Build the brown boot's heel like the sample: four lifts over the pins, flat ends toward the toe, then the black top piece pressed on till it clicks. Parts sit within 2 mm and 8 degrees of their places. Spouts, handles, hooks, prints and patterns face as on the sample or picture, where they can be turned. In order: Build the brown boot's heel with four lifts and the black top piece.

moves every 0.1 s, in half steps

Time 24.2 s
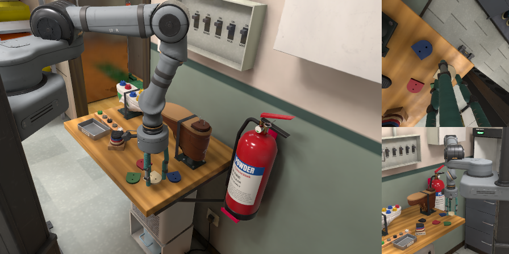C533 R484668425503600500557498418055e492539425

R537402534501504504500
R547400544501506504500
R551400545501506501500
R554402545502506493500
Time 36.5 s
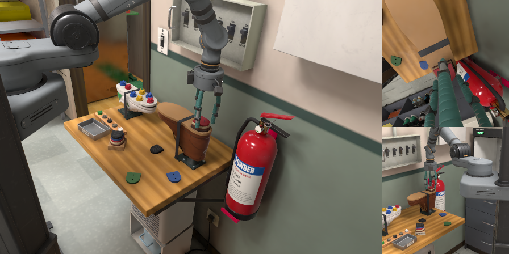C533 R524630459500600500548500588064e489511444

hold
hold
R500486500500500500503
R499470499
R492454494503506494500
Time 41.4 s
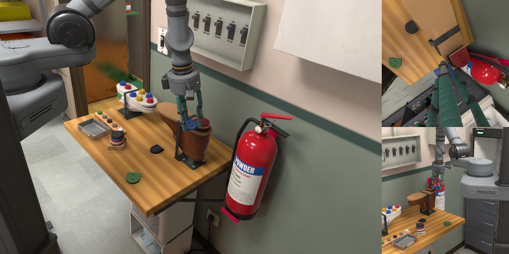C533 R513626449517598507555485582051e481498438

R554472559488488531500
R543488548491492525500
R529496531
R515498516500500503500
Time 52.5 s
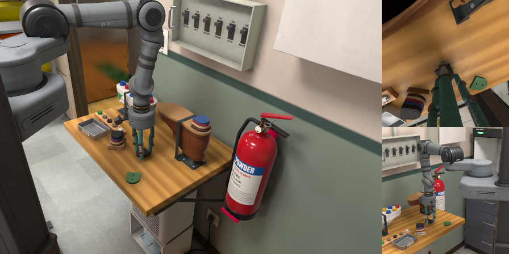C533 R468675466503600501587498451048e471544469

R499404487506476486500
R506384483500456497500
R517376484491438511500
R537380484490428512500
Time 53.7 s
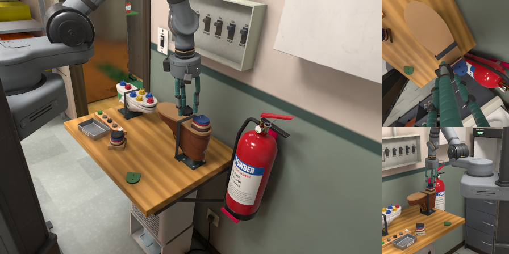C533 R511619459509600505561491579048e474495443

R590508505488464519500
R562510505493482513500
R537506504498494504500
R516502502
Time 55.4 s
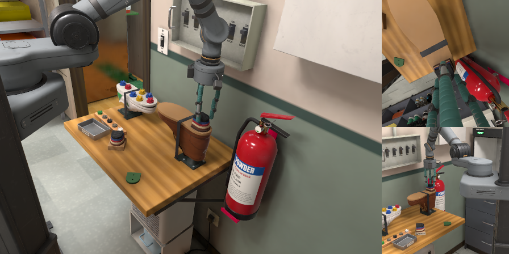C533 R524625460500600500551500586051e488508443

hold
hold
R499496499
R500490497
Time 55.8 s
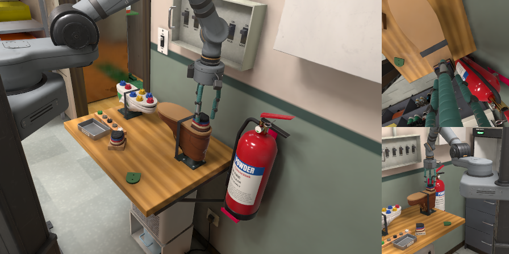C533 R524625460500600501551500586058e487508443

R500486497
R500486497
R500490497
hold
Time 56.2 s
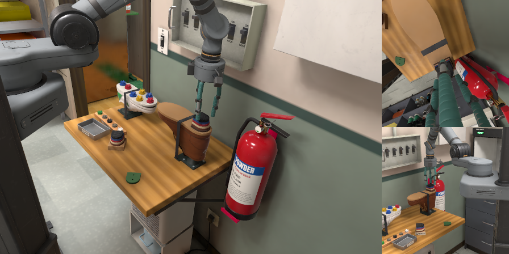C533 R524622459500600501551499586058e486506442

hold
hold
R500500500500500500462
hold
hold
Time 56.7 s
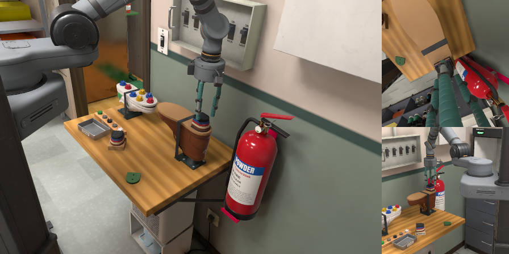C533 R524622459500600501551500586052e486506442

hold
hold
hold
hold
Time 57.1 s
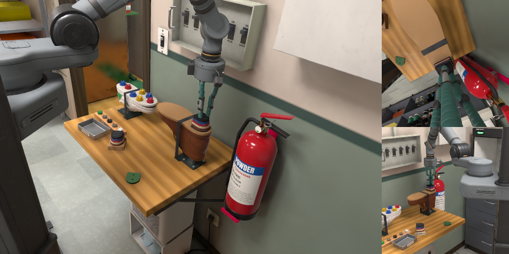C533 R524622459500600501551500586020e486506442

hold
R500504500
R500514500
R500522500
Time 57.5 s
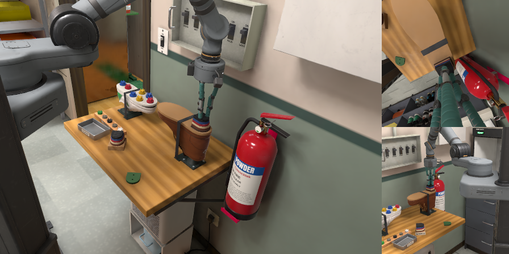C533 R524623459500600500551500586020e487507443

R501526501
R500534503
R501542501499500501500
R501546501
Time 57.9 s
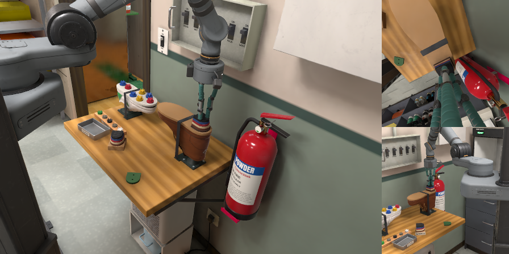C533 R524624459501600500551499586020e488508443

hold
hold
R501550501
R501556501
hold
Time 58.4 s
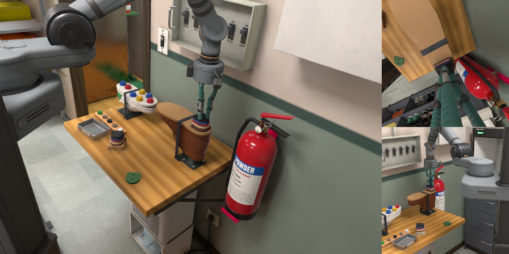C533 R524624459501600500551500586020e488508444

R511508506499500501500
hold
hold
hold
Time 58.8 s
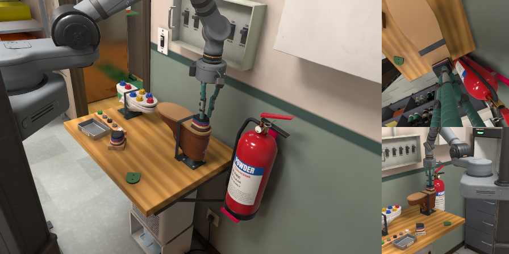C533 R525624460500600499551501586020e487508443

hold
R497496500
R497486500
R500484500
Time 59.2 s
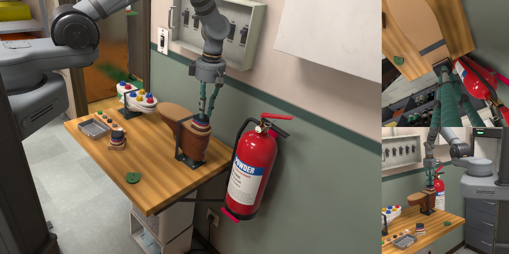C533 R525623460500600499551501586020e487507443

hold
hold
hold
hold
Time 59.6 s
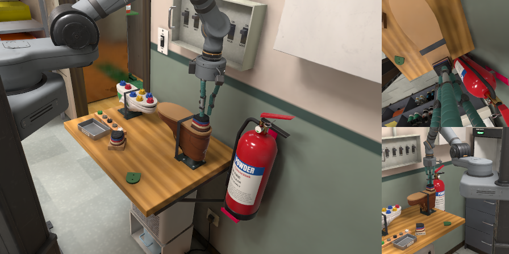C533 R525622460501600499551500586020e486506443

hold
R492468497504500493540
R480440494507500485540
R459434486512500475540
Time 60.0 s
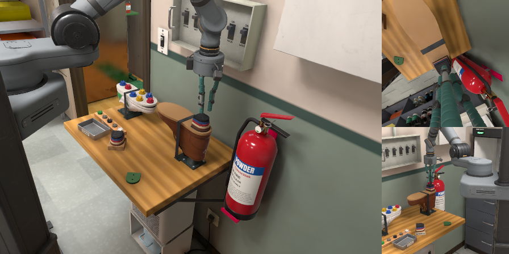C533 R523615459506600502551495586027e481499441

R438444478515500466540
R434456477514500468535
R443468480512500475500
R461480488506500486500
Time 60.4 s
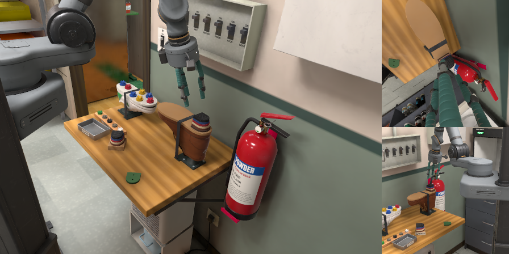C533 R510605456529595513547474584062e462484434

R476490489502500496500
hold
hold
hold
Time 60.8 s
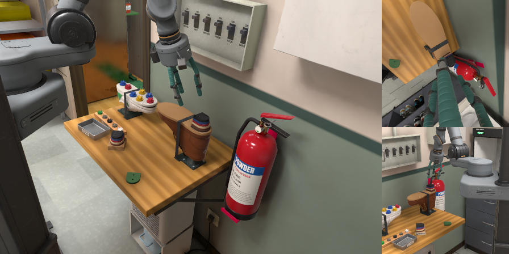C533 R507603454531594514547472584070e458482433

hold
hold
hold
R500500500
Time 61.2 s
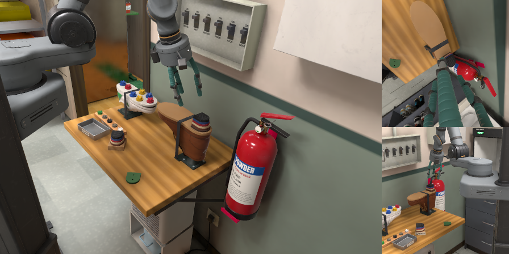C533 R507604454531594514547472584070e458482433

hold
hold
hold
hold
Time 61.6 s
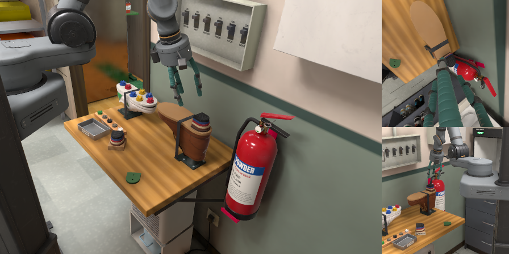C533 R507604454531594514547472584070e458482433

done
